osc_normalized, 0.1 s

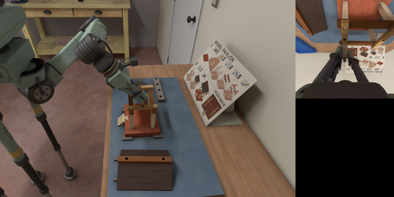R 665 -144 232, 64 2 -77, -3 100 0, 15. Base. Camera 614 -676 670, 11 76 -65, 99 -11 3

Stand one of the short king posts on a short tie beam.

[0.000, -0.004, -0.006, 0.000, 0.000, 0.000, 1.00, 0.000, 0.000, 0.000]
